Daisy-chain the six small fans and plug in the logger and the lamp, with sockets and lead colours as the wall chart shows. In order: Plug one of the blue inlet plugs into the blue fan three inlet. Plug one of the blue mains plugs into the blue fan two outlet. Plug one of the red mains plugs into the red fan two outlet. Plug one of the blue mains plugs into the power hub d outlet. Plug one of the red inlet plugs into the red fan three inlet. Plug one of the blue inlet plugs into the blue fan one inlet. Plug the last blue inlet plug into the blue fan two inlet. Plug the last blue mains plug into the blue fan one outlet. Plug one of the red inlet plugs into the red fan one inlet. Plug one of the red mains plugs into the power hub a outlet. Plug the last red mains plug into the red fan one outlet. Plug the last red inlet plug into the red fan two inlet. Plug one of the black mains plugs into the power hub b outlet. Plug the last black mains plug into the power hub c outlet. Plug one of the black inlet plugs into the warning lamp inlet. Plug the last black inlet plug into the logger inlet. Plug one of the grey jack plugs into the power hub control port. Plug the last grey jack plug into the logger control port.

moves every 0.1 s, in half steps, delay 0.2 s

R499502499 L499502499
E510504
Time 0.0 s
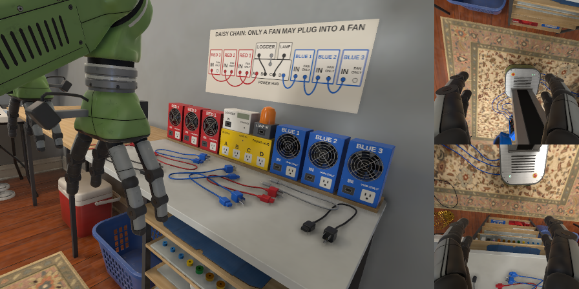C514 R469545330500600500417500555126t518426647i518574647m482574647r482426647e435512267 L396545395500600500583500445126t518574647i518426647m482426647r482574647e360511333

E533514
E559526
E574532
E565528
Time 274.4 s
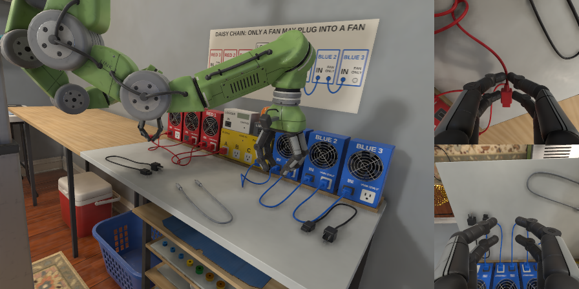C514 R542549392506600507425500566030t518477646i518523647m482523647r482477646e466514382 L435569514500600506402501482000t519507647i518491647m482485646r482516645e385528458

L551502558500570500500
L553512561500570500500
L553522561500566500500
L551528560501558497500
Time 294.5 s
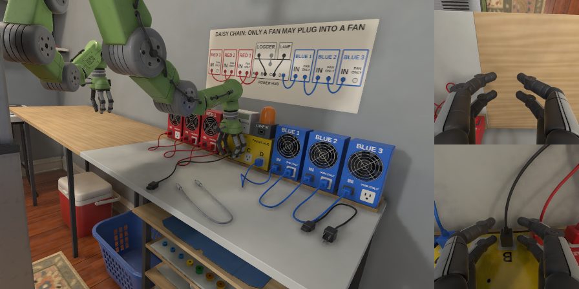C514 R521573496512599511428501569037t518474647i518526646m482527647r482474647e473518423 L372549542505600507424500565034t518525647i518475647m482475647r482525646e371513465

R513454424500528500500
R528470403498548501500
R541486393499566503500
R548496394499574503500
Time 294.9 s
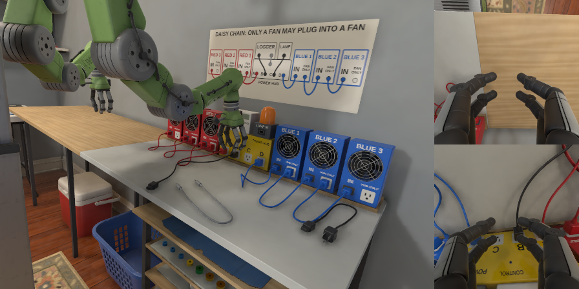C514 R523564482514599509441501581036t518474647i518526646m482526647r482474647e471521415 L371549542506600507424500565034t518525647i518475647m482475647r482525646e371513465

R550504397498580504500
R550504402497582502500
R550502404498582501500
R549502407498582501500
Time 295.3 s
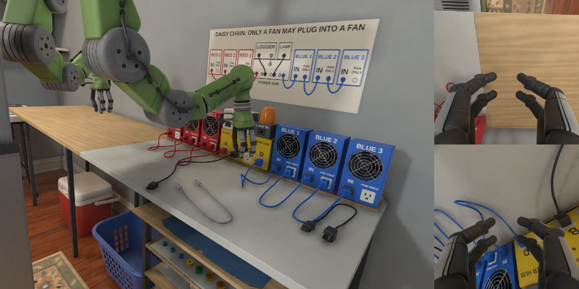C514 R533563462515599501492500600036t518474647i518526646m482526647r482474647e472524407 L372549542505600507424500565034t518525647i518475647m482475647r482525646e371513465

R550502409499584503500
R552502412499584503500
R552502412500582500500
R554502411500580500500
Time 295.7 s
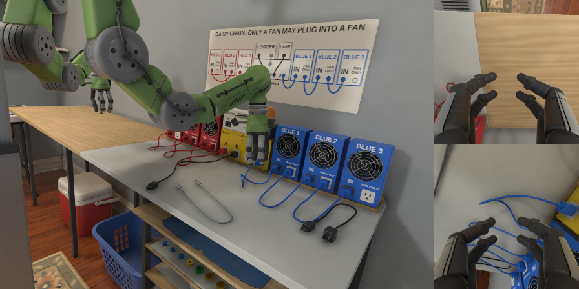C514 R543563443512599493549500587036t518474647i518526646m482526647r482474647e477524403 L372548542506600507424500565034t518525647i518475647m482475647r482525646e371513465

R555502410500580500500
R557502409500582500500
R559502404500582500500
R562502397500580500500
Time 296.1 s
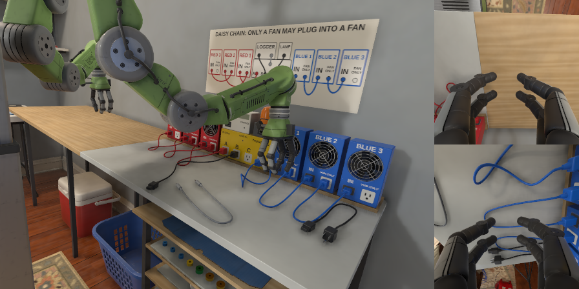C514 R555563425506599488589500546036t518474647i518526646m482526647r482474647e484522399 L372548542505600507424500565034t518525647i518475647m482475647r482525646e371513465

R565502391500580500500
R564502386500578500500
R561506385501574497500
R559512389501566497500
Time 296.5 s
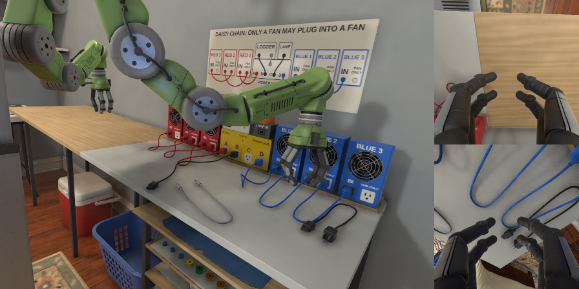C514 R568563403497599488600502490036t518474647i518526646m482526647r482474647e496519393 L372548542505600507424500565034t518525647i518475647m482475647r482525646e371513465

R547530411499552498500
R532542436499536498500
R515544467501520497500
R505532490500506496500
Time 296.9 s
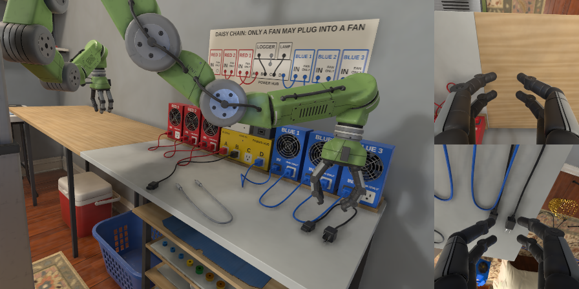C514 R577568384492599490588502453036t518474647i518526646m482526647r482474647e505514385 L372548541505600507424500565034t518525647i518475647m482475647r482525646e371513465

R498520501
R497510502499498498500
hold
hold
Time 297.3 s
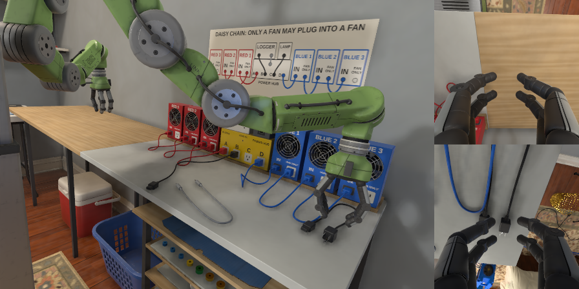C514 R578573383494599490587500450036t518474647i518526646m482526647r482474647e505515384 L372548542505600507424500565034t518525647i518475647m482475647r482525646e371513465

hold
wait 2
R498500504
hold
hold
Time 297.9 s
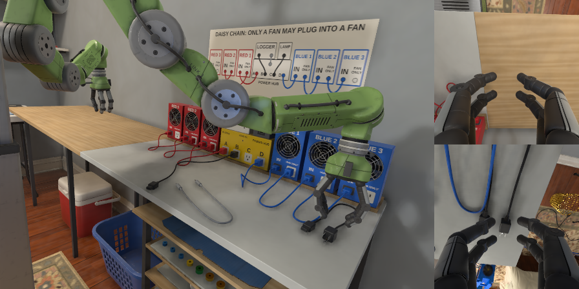C514 R578573383494599490587500450036t518474647i518526646m482526647r482474647e505515384 L372548542505600507424499565034t518525647i518475647m482475647r482525646e371513465

hold
R497510502
R497520507
R497534507
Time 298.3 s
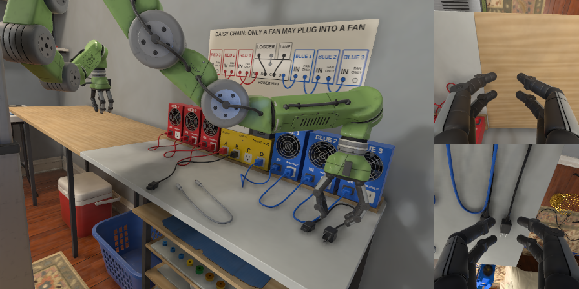C514 R578573383494599490587500450036t518474647i518526646m482526647r482474647e505515385 L372548542505600507424500565034t518525647i518475647m482475647r482525646e371513465

R498540504
R497536502
R498524501
R499514498
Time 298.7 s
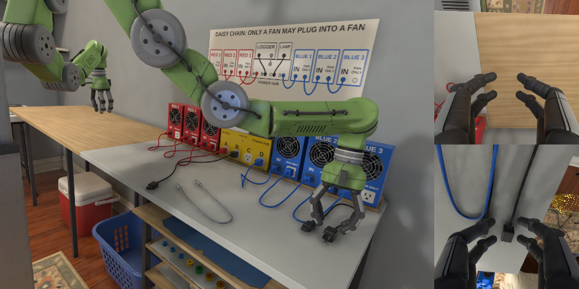C514 R578580385493599490587501450036t518474647i518526646m482526647r482474647e505515385 L372548542505600507424500565034t518525647i518475647m482475647r482525646e371513465

R499508498
hold
hold
hold
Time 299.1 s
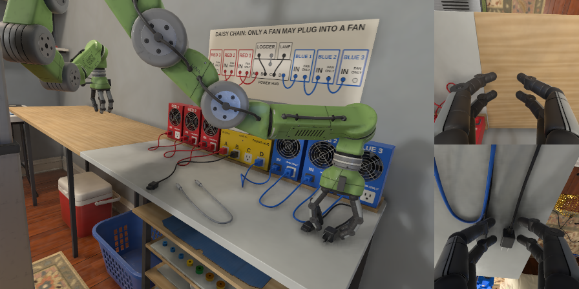C514 R578582385494599490587500450036t518474647i518526646m482526647r482474647e505516385 L372548542505600507424500565034t518525647i518475647m482475647r482525646e371513465

Rt500505500i500496500m500495500r500505500
hold
Rt500505500i500496500m500495500r500505500
Rt500505500i500496500m500495500r500505500
Rt500505500i500496500m500495500r500505500
Rt500505500i500496500m500495500r500505500
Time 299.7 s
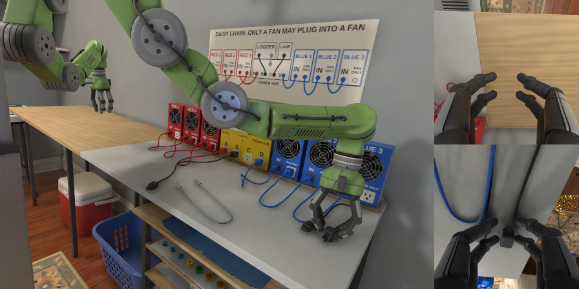C514 R578582384494599490587500450026t518480647i518522646m482521647r482479647e505516385 L372548542505600507424499565034t518525647i518475647m482475647r482525646e371513465

Rt500505500i500496500m500499500r500501500
Rt500505500i500496500
Rt500505500i500496500m500500499r500500499
Rt500505500i500495500
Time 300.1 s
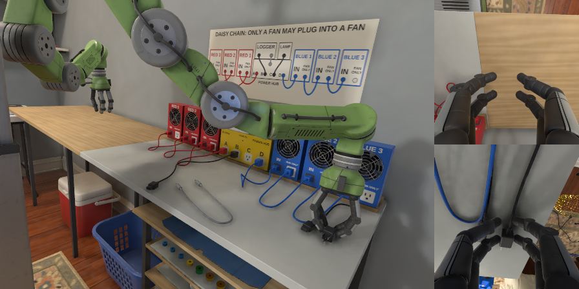C514 R578582384494599490587500450015t518486647i518518646m482520647r482480647e505516385 L372548542505600507424500565034t518525647i518475647m482475647r482525646e371513465

Rt500505500i500495500
Rt500505500i500495500
Rt500505500i500495500
Rt500505500i500495500
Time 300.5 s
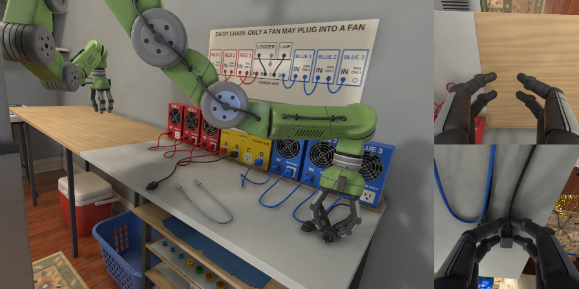C514 R578582384494599490587500450004t518492647i518513647m482520646r482480646e505516385 L372548542505600507424499565034t518525647i518475647m482475647r482525646e371513465

Rt500506499i500494499
Rt500506499i500493499
Rt500503499i500496499
Rt500514493i500480491m500483494r500517494
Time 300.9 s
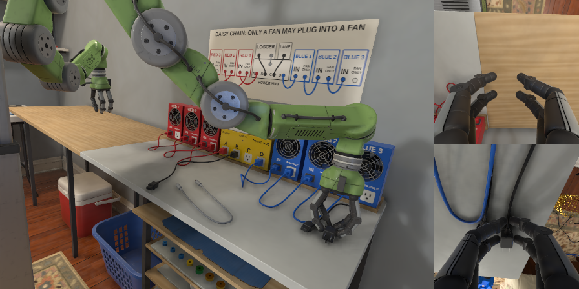C514 R578582385494599490587500450002t518494648i518512648m482520646r482480646e505516385 L372548542505600507424500565034t518525647i518475647m482475647r482525646e371513465

Rt500525485i500465479m500468485r500532485
Rt500532478i500456469m500459476r500540476
R498496501
R498486501500498500500
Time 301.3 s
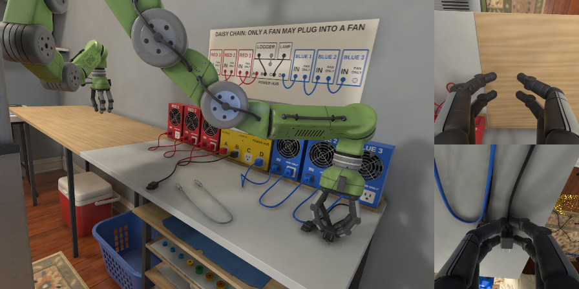C514 R578582384494599490587500450000t518495648i518511647m482517646r482484645e505516385 L372548542505600507424499565034t518525647i518475647m482475647r482525646e371513465

R498474492500496500500
R495462480500494500500
R487454456500492500500
R480448433500490500500
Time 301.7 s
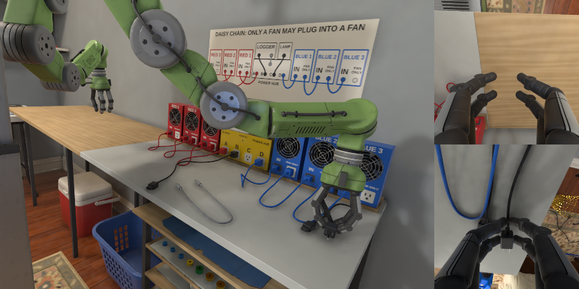C514 R577577383494599489588500453000t518495648i518511647m482517646r482484645e504516384 L372548542505600507424499565034t518525647i518475647m482475647r482525646e371513465

R468440433500486500500
R451430455498476501500
R442428493498466501500
R442436528499460503500
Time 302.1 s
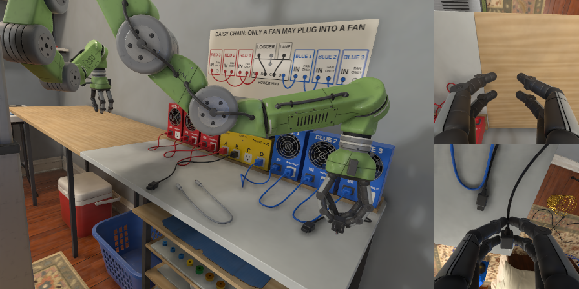C514 R571565371496599489593499463000t518495648i518511647m482517646r482484645e498519380 L372548541505600507424499565034t518525647i518475647m482475647r482525646e371513465

R445446552499454503500
R446452573499448503500
R446458584499442503500
R452468595499438503500
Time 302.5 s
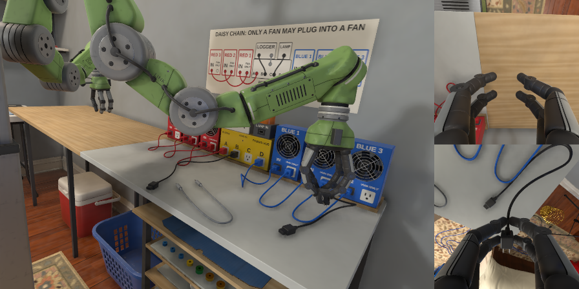C514 R560552380501599488600499494000t518495648i518511647m482517646r482484645e488519383 L372548542505600507424499565034t518525647i518475647m482475647r482525646e371513465

R458480600499436503500
R466490605499434503500i500458470
R470498605499434503500
R473504605499434503500
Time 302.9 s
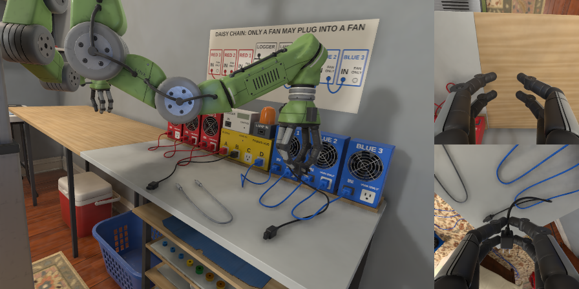C514 R551546400506599488593499538000t518495648i518511647m482517646r482484645e479515389 L372548542505600507424499565034t518525647i518475647m482475647r482525646e371513465

R471506602501434502500
R469510599501432502500
R467512592502430499500
R467514588502428499500
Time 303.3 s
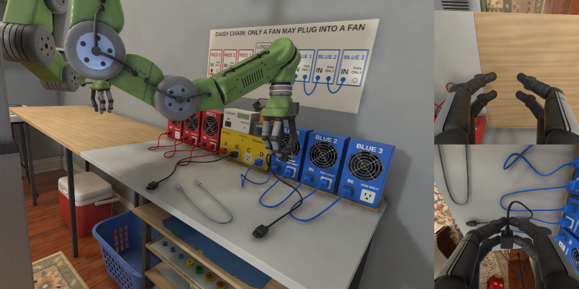C514 R546547422509599491565501576000t518495648i518511647m482517646r482484645e476516395 L372549542505600507424499565034t518525647i518475647m482475647r482525646e371513465

R465518582502428499500
R465522577502428499500
R465526573500428500500
R466526572500428500500
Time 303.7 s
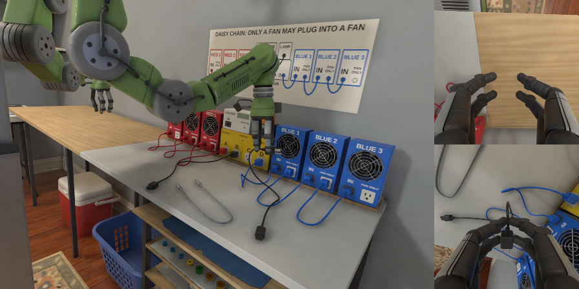C514 R539550439513599497519500598000t518495648i518511647m482517646r482484645e472518399 L372548542505600507424500565034t518525647i518475647m482475647r482525646e371513465

R466528572503428501500
R465536573503430501500
R466542575502432499500
R467550576502438499500
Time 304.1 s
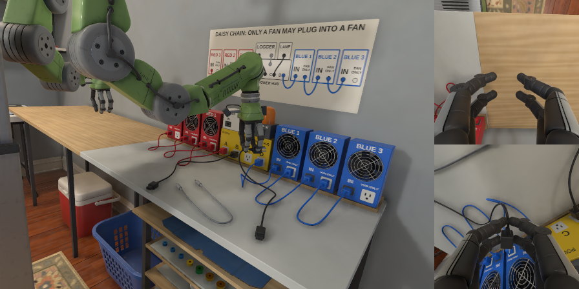C514 R532556455513599504468500595000t518495648i518511647m482517646r482484645e470520403 L372548542505600507424500565034t518525647i518475647m482475647r482525646e371513465

R466558575502446499500
R475560571502454499500
R488558566503462501500
R504544553503476501500
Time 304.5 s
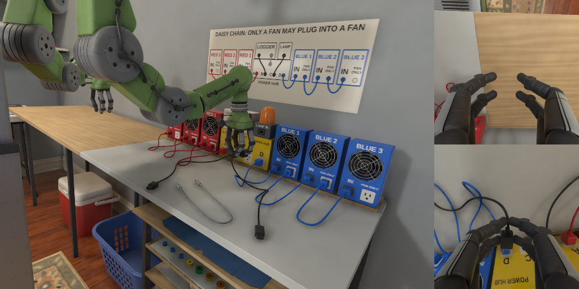C514 R525567471511599508434501575000t518495648i518510647m482517646r482484645e470522408 L372549542505600507424500565034t518525647i518475647m482475647r482525646e371513465

R515532540502488499500
R518518526502494499500
R516512514
R510506505
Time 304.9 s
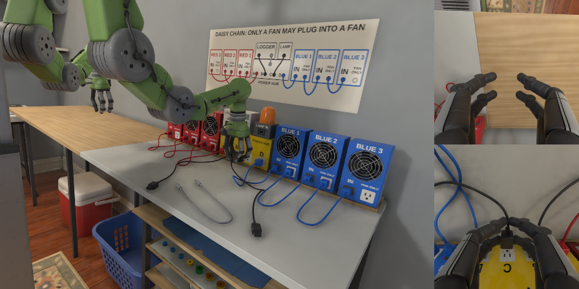C514 R527574481509599510424501565000t518495648i518510647m482517646r482484645e473521414 L372549542505600507424500565034t518525647i518475647m482475647r482525646e371513465

R505504501
hold
hold
hold
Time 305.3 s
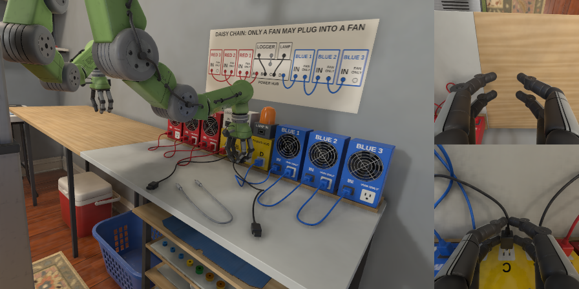C514 R528575482509599510424500565000t518495648i518510647m482517646r482484645e474520415 L372549542505600507424500565034t518525647i518475647m482475647r482525646e371513465

hold
hold
R501502497
hold
R501500497
R501500497
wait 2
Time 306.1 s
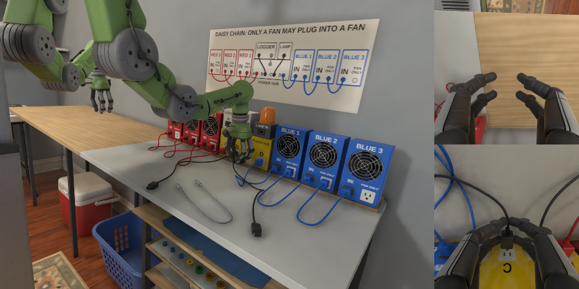C514 R529575481509599510424500565000t518495648i518510647m482517646r482484645e474520415 L372549542505600507424500565034t518525647i518475647m482475647r482525646e371513465

R504502500492492507500
R509500504487486513500
R510498505490488511500
hold
R500502500
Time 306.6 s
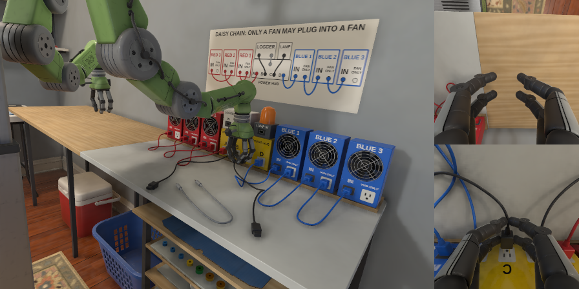C514 R530575482503600505421500561000t518495648i518510647m482517646r482484645e479516420 L372548542505600507424500565034t518525647i518475647m482475647r482525646e371513465

R500500500
R501500502
R505500504
R507500508
